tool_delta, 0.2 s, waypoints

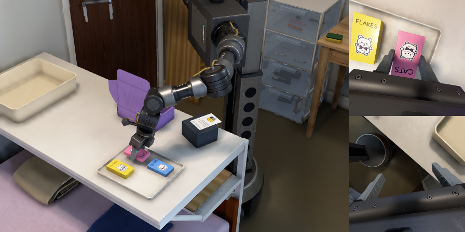R -367 986 2229, 7 96 -26, -97 0 -26, 110. L -147 1262 1534, -26 95 16, 53 0 85, 54. Base. Camera 2124, 0 58 82, 100 0 0

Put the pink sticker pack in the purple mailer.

R499499500501501501500 L518500443501500499498 B500500500
